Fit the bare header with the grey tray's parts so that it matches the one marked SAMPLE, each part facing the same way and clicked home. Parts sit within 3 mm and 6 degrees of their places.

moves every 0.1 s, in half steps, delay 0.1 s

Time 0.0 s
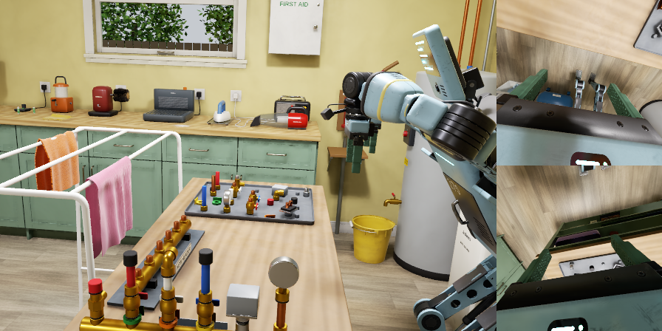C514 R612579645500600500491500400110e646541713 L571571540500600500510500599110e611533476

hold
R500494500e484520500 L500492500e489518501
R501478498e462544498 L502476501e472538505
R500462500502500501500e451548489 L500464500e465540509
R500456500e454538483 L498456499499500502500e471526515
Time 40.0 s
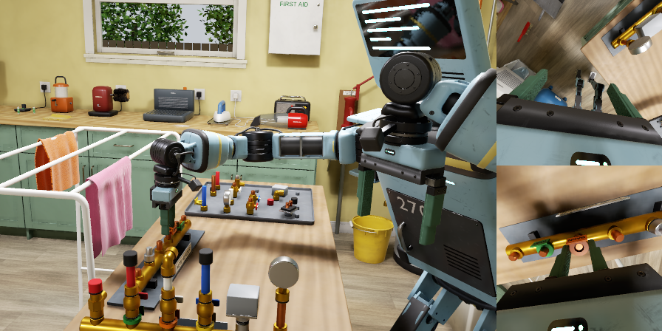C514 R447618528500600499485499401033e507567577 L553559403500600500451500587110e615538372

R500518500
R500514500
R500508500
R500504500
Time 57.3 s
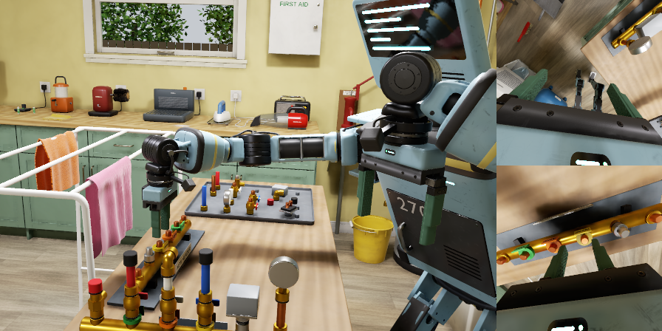C514 R446610516499600499474499404040e505565569 L553559403500600500451500587110e615539372

R520478571498536496500
R520484571500536497500
R521486569500536497500
R521488569498536496500
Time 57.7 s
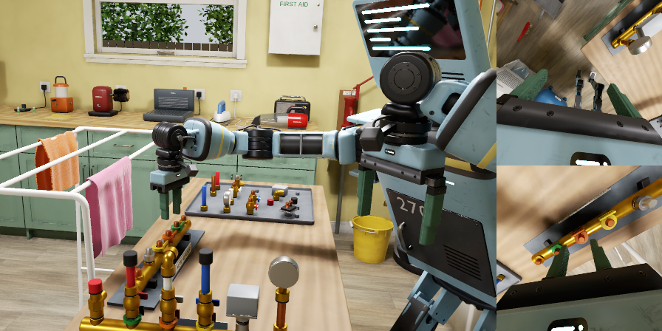C514 R451605532501600498448499414040e509565583 L553559403500600500451500587110e615539372

R520490571498538496500
R520492571498536496500
R520492571497536497500
R519494570497536497500
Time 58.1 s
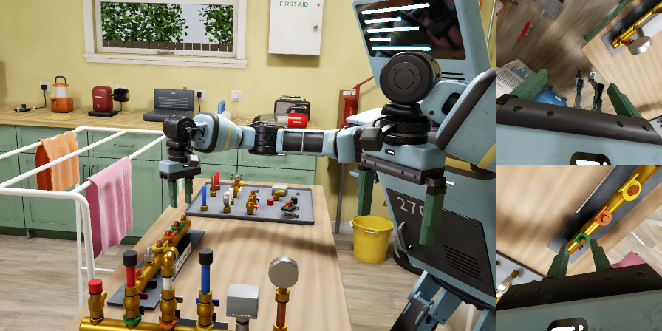C514 R455603548503600496426499432040e515564597 L553559403500600500451500587110e615539372

R519494570497536497500
R521494569497536497500
R521494569497536497500
R519496570498536499500
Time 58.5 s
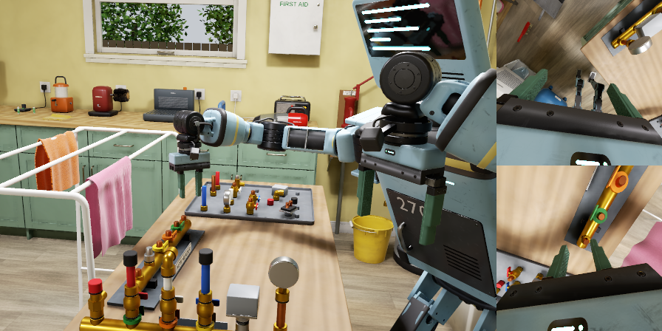C514 R460601563503600492410499456040e524562609 L553559403500600500451500587110e615539372

R519498570498536499500
R519498570497536497500
R519498570496536499500
R519498570497536500500
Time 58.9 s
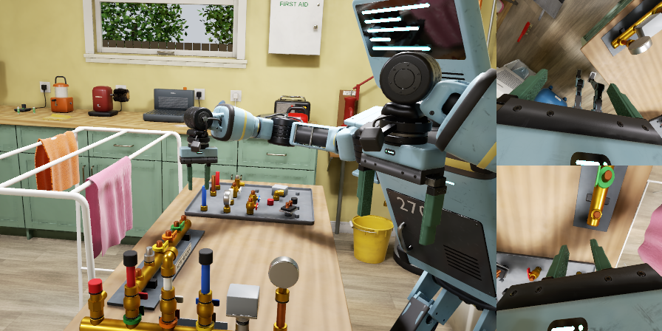C514 R464601579502599490402500482040e533559618 L553559403500600500451500587110e615539372

R519498570497536500500
R520498571497536500500
R519500572497536500500
R519502570497536500500
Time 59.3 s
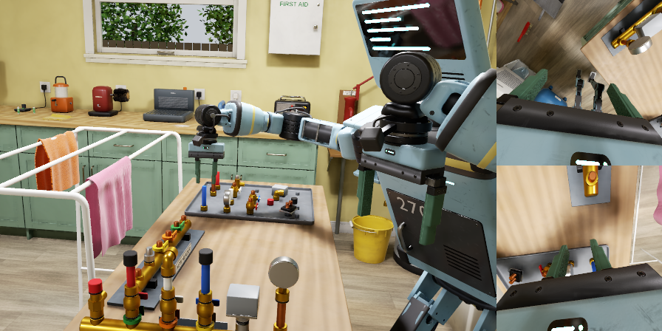C514 R468600594498599487401499510040e543555626 L553559403500600500451500587110e615539372

R519500570497536500500
R519500570497536500500
R517502571497536500500e539492519
R517502571497536500500e536494516
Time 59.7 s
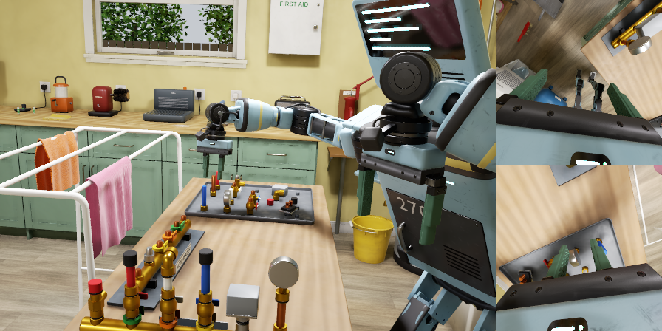C514 R472601610495599486407500537040e552552630 L553559403500600500451500587110e615539372

R517502571497536503500
R519504572499536502500
R519504572499536502500
R517506571497536503500
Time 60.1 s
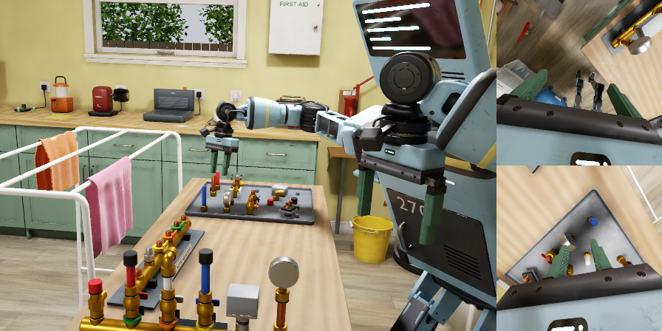C514 R476601626490598486421500562040e560549633 L553559403500600500451500587110e615538372

R519506570497536503500
R519506572499538502500
R519506572499536502500
R517508571499536502500
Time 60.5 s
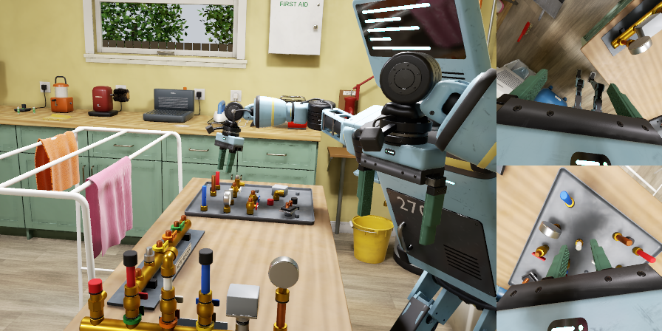C514 R480603642484598488442501581040e565547635 L553559403500600500451500587110e615538372

R517510571499536504500
R519510572499536504500e514506505
R519510572500536503500
R519514572500536503500
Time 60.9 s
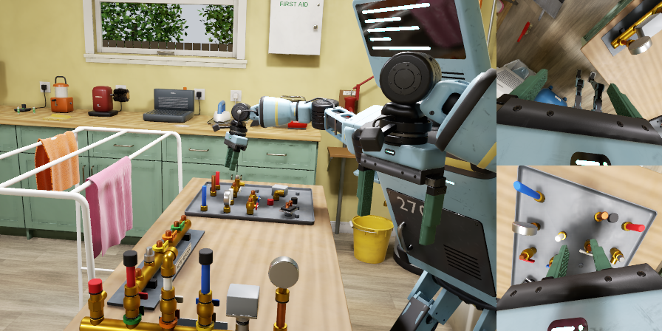C514 R484605658479597492467501594040e568548635 L553559403500600500451500587110e615539372

R519516572500536503500
R519520572500536503500
R519526570500536503500
R515530561502530504500
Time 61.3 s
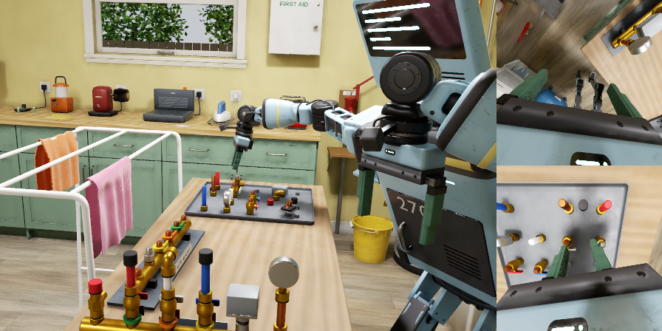C514 R488609674476597498494501600040e567549635 L553559403500600500451500587110e615538372

R510534543502520501500
R506528524500512500500
R502514510
R502504501
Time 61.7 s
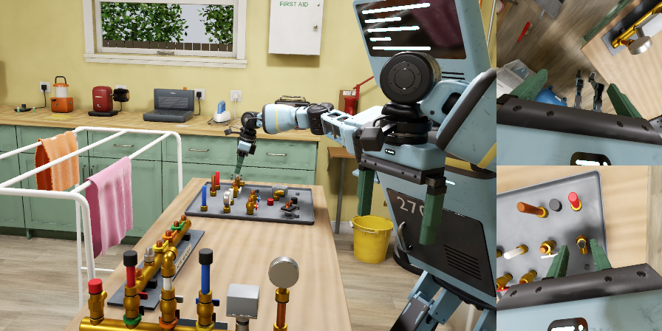C514 R490615682474597501508501600040e564552635 L553559403500600500451500587110e615538372

hold
hold
R500518500502504501500
R500536500500510500500
